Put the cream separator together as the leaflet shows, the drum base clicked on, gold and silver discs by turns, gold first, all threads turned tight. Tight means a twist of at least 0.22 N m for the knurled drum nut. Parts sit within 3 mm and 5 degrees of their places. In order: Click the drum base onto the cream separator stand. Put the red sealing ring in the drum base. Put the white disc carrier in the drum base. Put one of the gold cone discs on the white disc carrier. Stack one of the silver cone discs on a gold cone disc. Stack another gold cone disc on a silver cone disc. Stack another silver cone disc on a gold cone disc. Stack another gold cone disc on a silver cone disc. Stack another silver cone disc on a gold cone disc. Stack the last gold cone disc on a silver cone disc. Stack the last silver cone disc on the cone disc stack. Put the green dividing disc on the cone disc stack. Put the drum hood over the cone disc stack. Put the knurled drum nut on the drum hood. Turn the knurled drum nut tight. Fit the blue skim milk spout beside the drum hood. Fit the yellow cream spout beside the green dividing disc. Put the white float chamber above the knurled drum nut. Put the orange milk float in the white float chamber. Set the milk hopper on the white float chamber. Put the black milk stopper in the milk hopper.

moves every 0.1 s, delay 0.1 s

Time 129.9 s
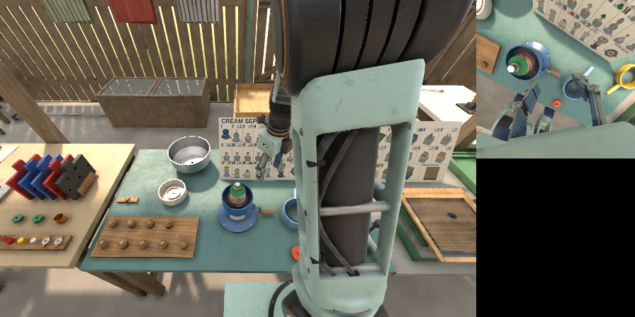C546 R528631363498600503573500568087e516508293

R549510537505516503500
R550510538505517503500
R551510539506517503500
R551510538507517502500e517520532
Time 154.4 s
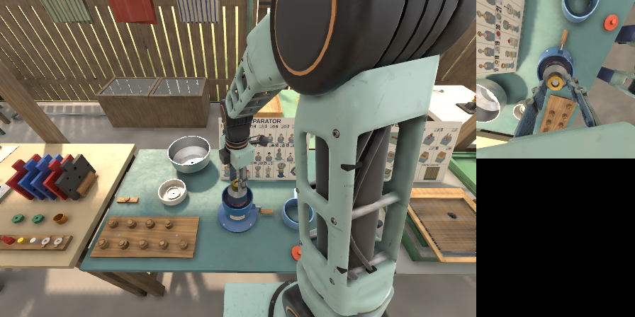C546 R498636354500600501559501420047e518507292

R500500500500448500500
R500500500500449500500
R500500500500448500500
R500500500499449500500
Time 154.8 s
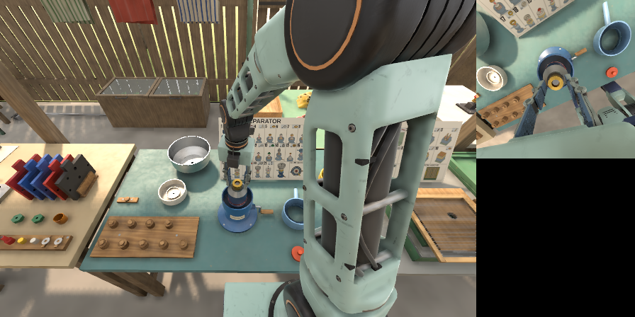C546 R498636355500600501599500485047e521507293

R500500500499448500500
R500500500500448500500
R500500500500449500500
R500500500500447500500
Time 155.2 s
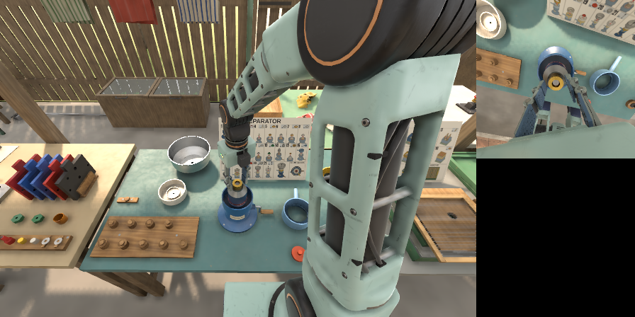C546 R498636354500600501582499558047e524507294

R500500500500448500500
R500500500500449500500
R500500500499448500500
R500500500499449500500
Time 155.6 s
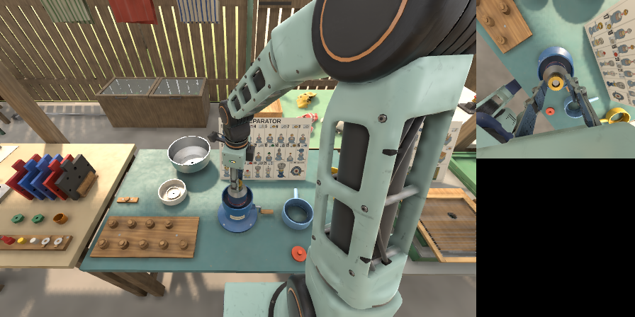C546 R498636355500600501516499599047e527508295

R500500500500449500500
R500500500500448500500
R500500500500449500500
R500500500500449500500
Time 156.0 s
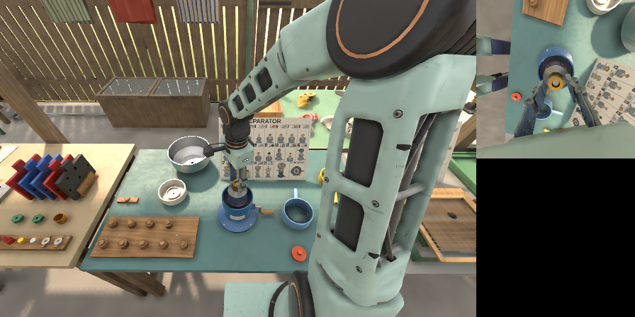C546 R498636354500600501442500581047e531508297

R500500500500448500500
R500500500500449500500
R500500500500452500500
R500500500499470500500
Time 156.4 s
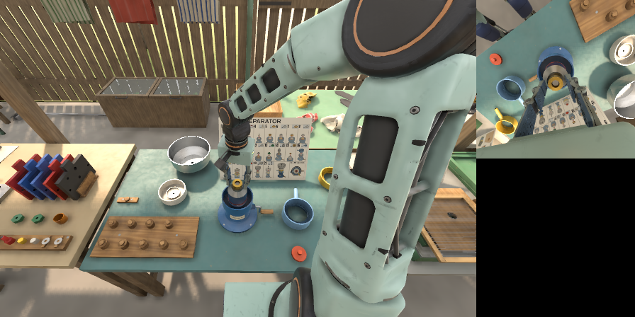C546 R498636354500600501402500518047e535509299

R500500500499489500500
hold
hold
R500500500500501500477
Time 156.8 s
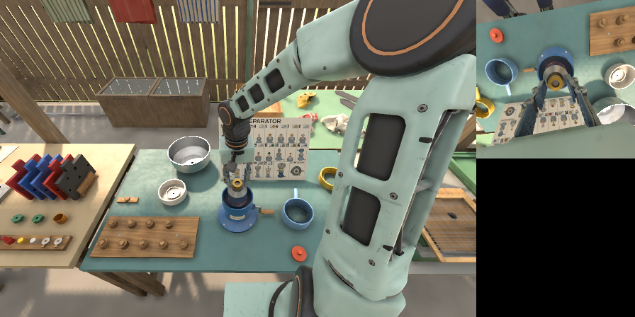C546 R498636354500600500400500491047e537510300

R500500500500503500500
R500500500500511500500
R500500500501521500500
R500500500501534500500
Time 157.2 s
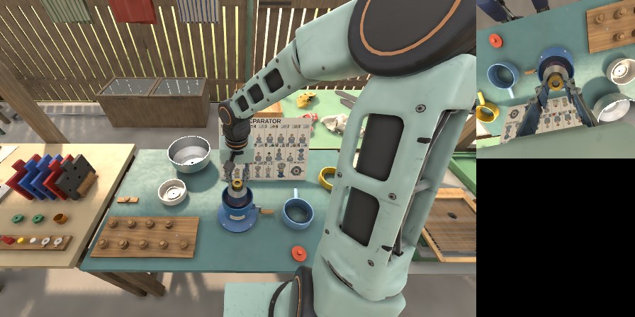C546 R498636354500600500400500502034e537510299

R500500500500545500500
R500500500500550500500
R500500500500552500500
R500500500500552500500
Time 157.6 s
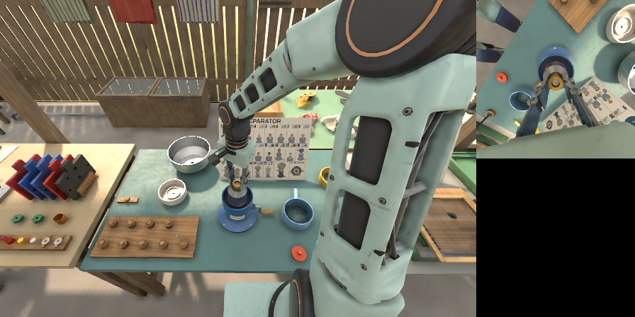C546 R498636354500600501423500564034e533509298

R500500500500551500500
R500500500500552500500
R500501499500552500500
R500501499501551500500
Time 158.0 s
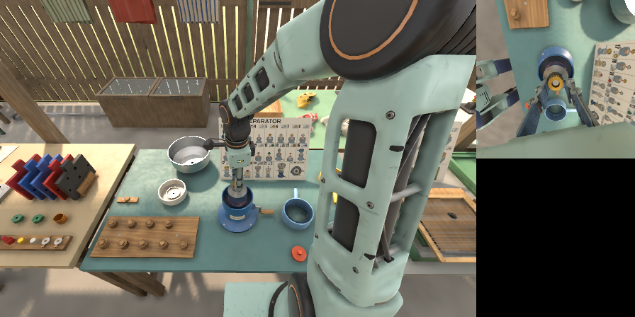C546 R498636355500600500490500599034e529508296

R500501499500552500500
R500501499500552500500
R500501499500551500500
R500501499500551500500
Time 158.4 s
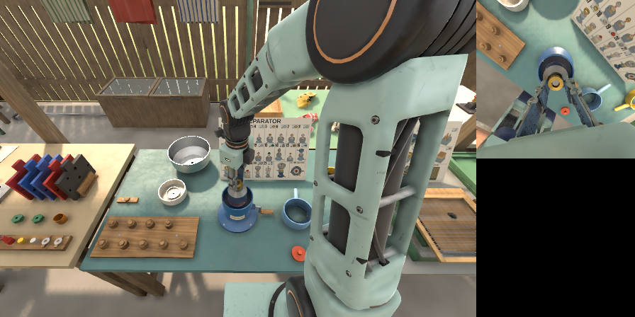C546 R498636355500600501562499578034e525507295

R500501499500552500500
R500501499500551500500
R500501499500551500500
R500501499500552500500
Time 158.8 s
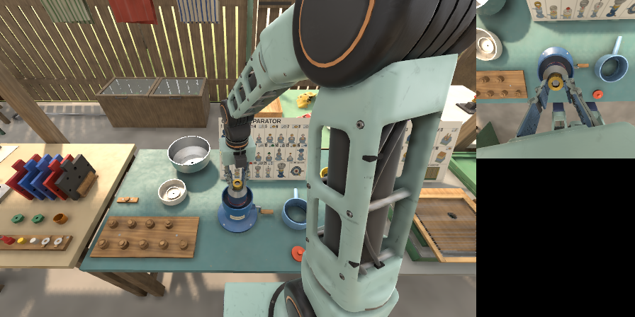C546 R498636355500600501599500513034e522507293

R500501499500551500500
R500501499500551500500
R500501499500552500500
R500501499500552500500
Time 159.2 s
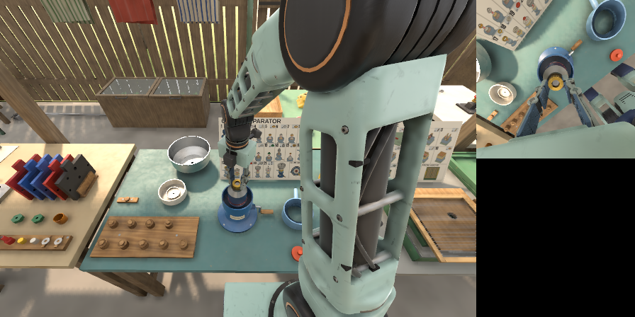C546 R498636355500600501580501441034e519507292

R500501499500552500500
R499501499500552500500
R499501499500552500500
R499501499500551500500
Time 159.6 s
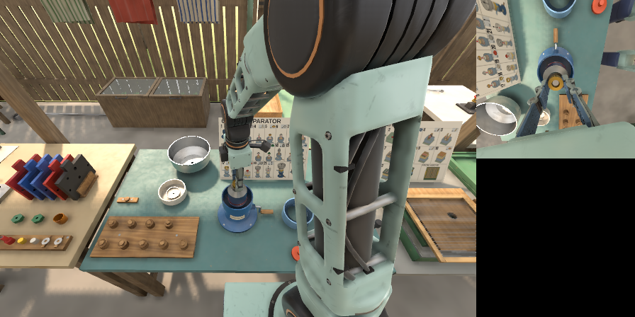C546 R498636355500600501516501401034e516507291

R499501499500552500500
R499501499500550500500
R499501499500548500500
R500501499500530500500
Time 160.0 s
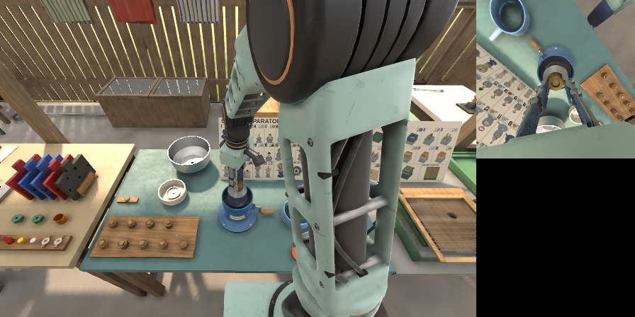C546 R498636355500600501442501418034e513508290

R500501500500510500500
hold
hold
R499501500500499500513
R499501500500496500500
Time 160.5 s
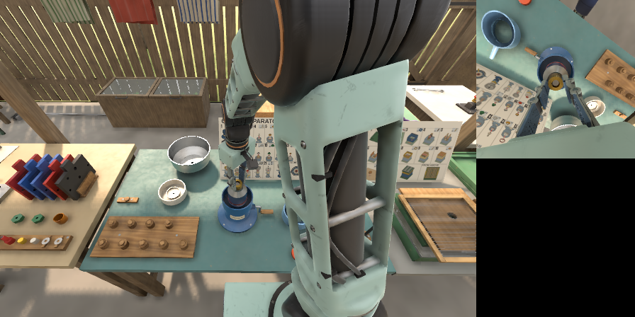C546 R498636355500600501429501430034e511508290

R500501500500487500500
R501500500500476500500
R500499500500461500500
R499499500500450500500
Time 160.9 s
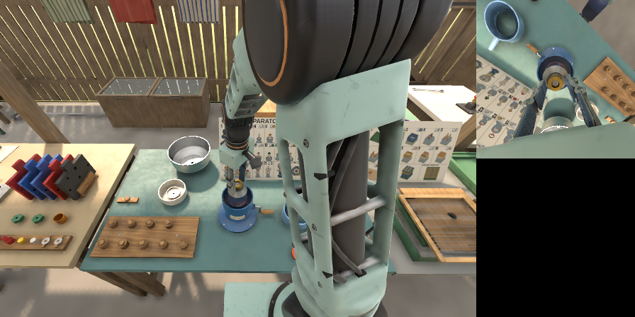C546 R498636354500600501443501418047e512508290

R500500500500447500500
R500500500500445500500
R500500500500445500500
R500500501500445500500
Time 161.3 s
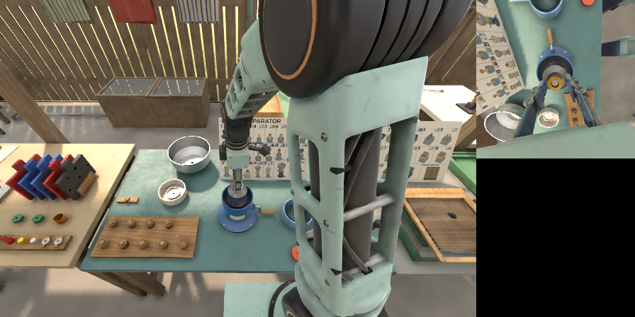C546 R498636354500600501517501401047e516507291

R500500500499446500500
R500500500499445500500
R500500500500445500500
R500500500500446500500
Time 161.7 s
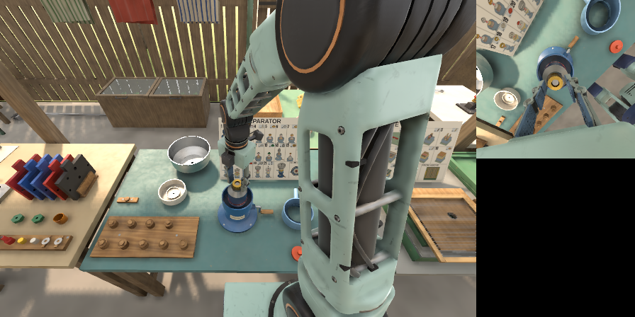C546 R498636354500600501584500446047e519507292

R500500500500446500500
R500500500499445500500
R501500500499445500500
R500500500500445500500
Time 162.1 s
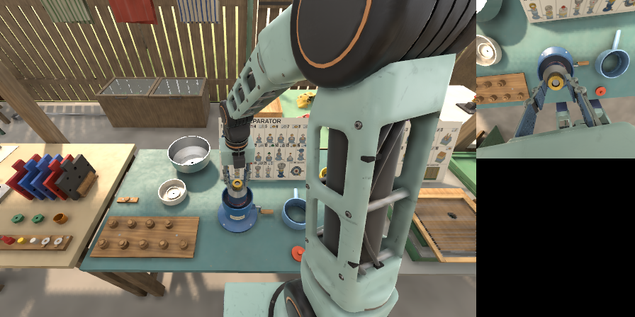C546 R498636354500600501597499525047e522507294

R500500500500445500500
R500500500500444500500
R500500500500444500500
R500500500500445500500
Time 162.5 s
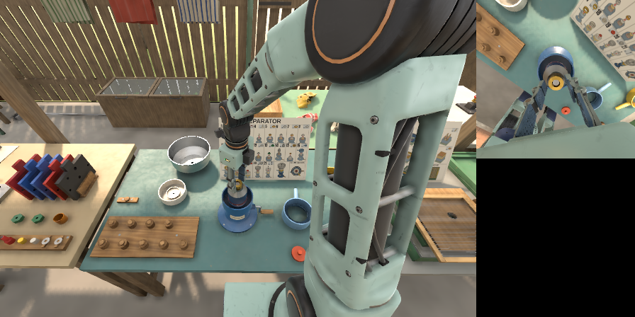C546 R498636354500600501547499588047e526508295

R500500500499446500500
R500500500499446500500
R500500500500446500500
R500500500500445500500
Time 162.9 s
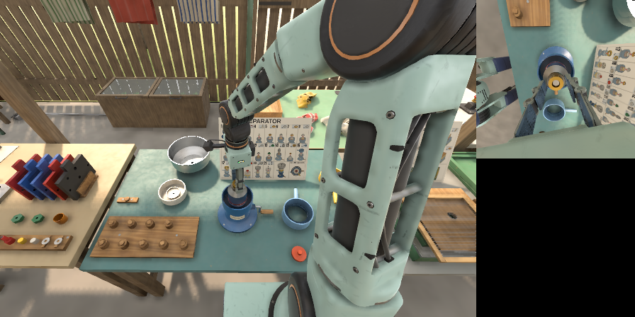C546 R498636354500600500467500594047e530508296

R500500500500445500500
R500500501500445500500
R500500500500446500500
R500500500500449500500
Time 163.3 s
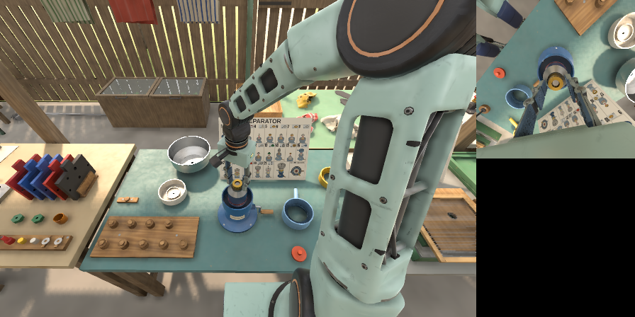C546 R498636354500600501408500539047e534509298

R500500500500468500500
R500500500500489500500
hold
hold
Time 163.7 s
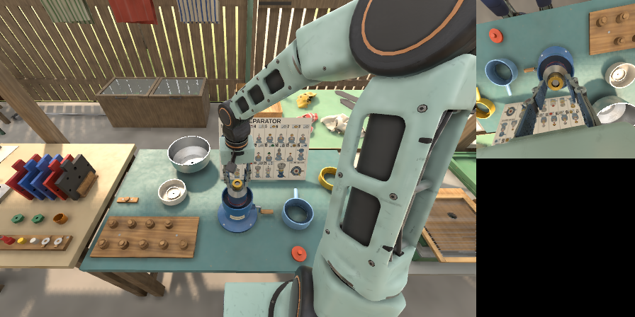C546 R498636355500600501400500491047e537510299

R500500500499501500477
R500500500500503500500
R500500500500511500500
R500500499500521500500
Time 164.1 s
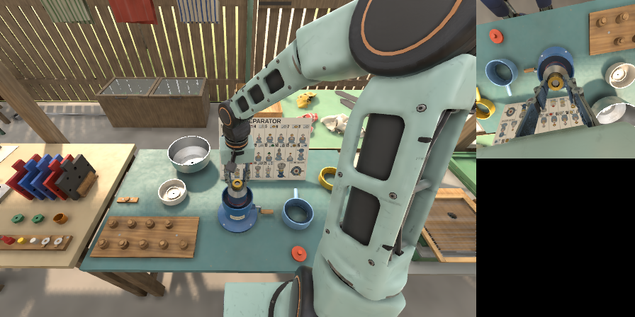C546 R498636354500600501400500493034e537510300

R500500499500535500500
R500500499500545500500
R500500499500550500500
R500500499500551500500
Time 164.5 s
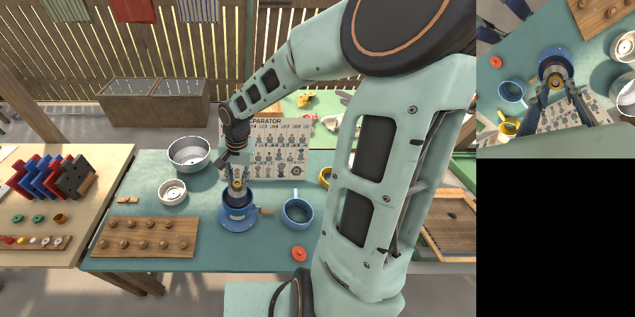C546 R498636354500600501408500540033e534509298

R500500499500552500500
R500500499500552500500
R500500499501552500500
R500501499501552500500
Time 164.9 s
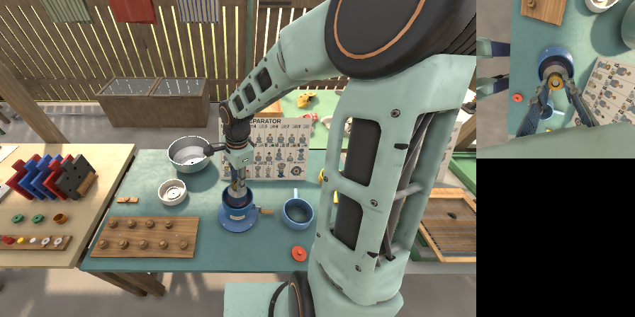C546 R498636354500600500462500592033e530508297

R500501499500552500500
R500500499500551500500
R500500499500550500500
R500501499500552500500
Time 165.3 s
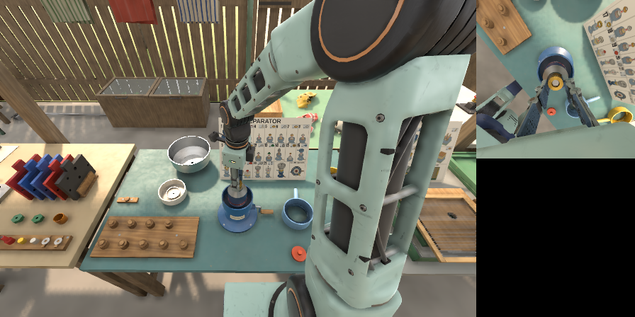C546 R498636354500600501537499593033e526508295

R500501499500552500500
R500501499500552500500
R500501499500551500500
R500501499500550500500
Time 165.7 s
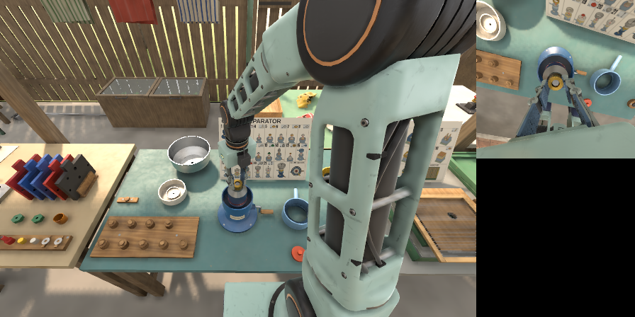C546 R498636355500600501592500540033e523507294

R500501499500551500500
R500501499500552500500
R500501499500551500500
R500501499500551500500
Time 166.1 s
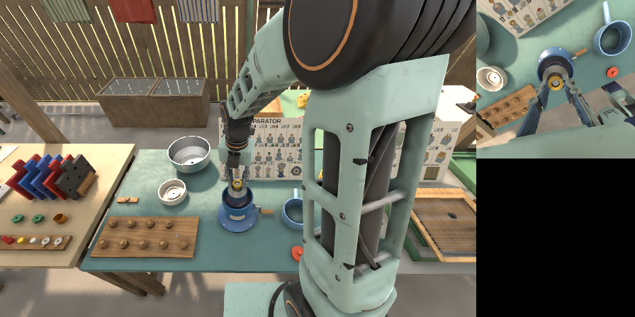C546 R498636355500600501594500465033e520507293

R500501499500551500500
R500501499500551500500
R500501499500551500500
R500501499500552500500
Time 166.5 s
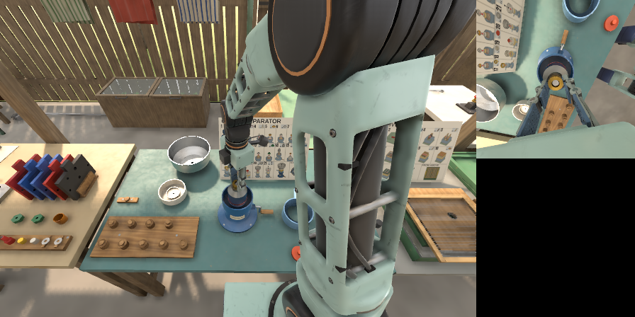C546 R498636355500600501544501410033e517507292

R500501499500551500500
R500501499500551500500
R500501499500551500500
R500501499500548500500
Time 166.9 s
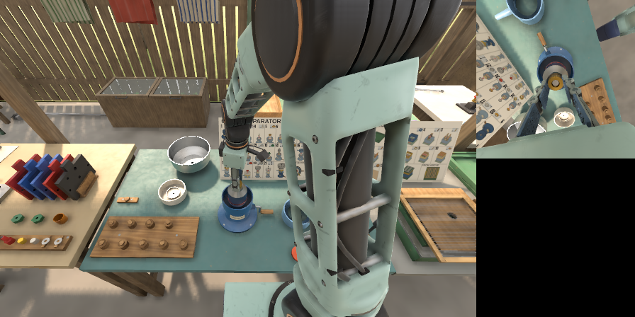C546 R498636355500600501468501405033e513508291

R500501499500530500500
hold
hold
R500500499500500500500
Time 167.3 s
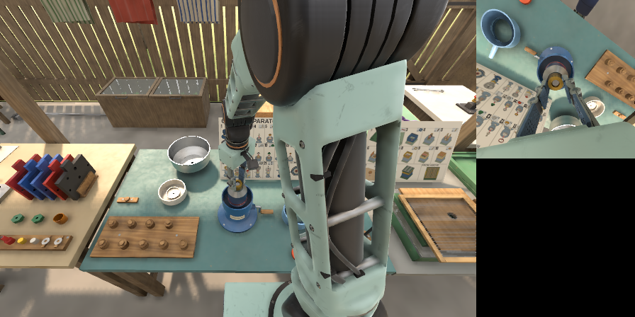C546 R498636355500600501429500429033e511508290

hold
hold
R500500499500499499514
R500501499500496499500
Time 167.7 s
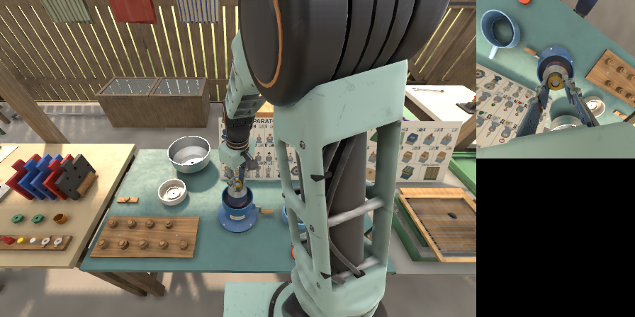C546 R498636355500600501429500430033e511508290

R500500500500487500500
R500500501500476500500
R500500501500462500500
R500500500500452500500
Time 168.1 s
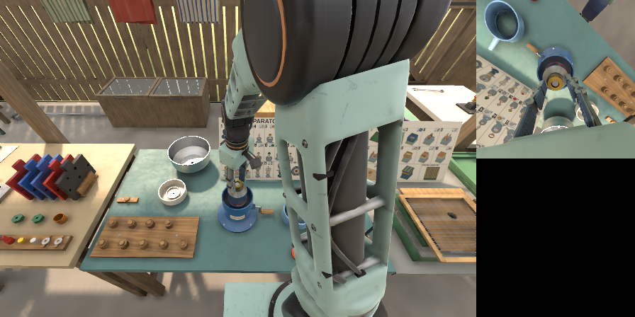C546 R498637354500600501443501418048e512508290

R500500500500449500500
R500500500499448500500
R500500500499449500500
R500500500500448500500
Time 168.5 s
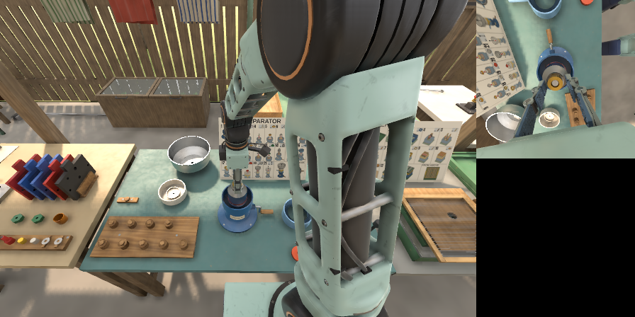C546 R498637354500600501515501401047e515508292

R500500500500447501500
R500500500500448500500
R500500500500449500500
R500500500500448500500
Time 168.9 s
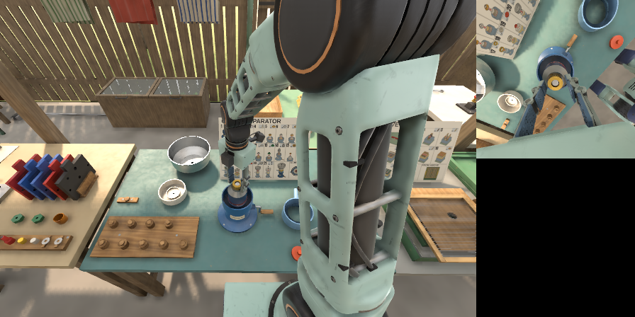C546 R498637354500600501580501440047e518507292

R500500500499448500500
R500500500499448500500
R500500500500448500500
R501500500500448500500
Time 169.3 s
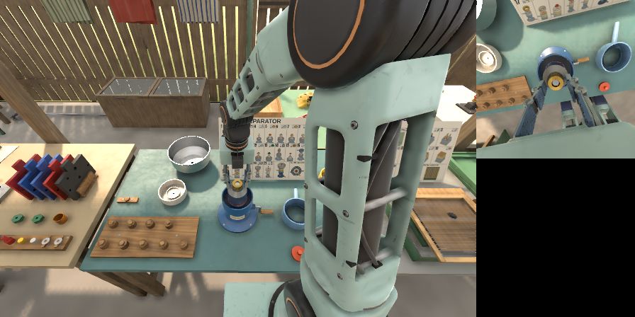C546 R498637354500600501599500514047e522507294

R500500500500448500500
R500500500500448500500
R500500500500449500500
R500500500500448500500
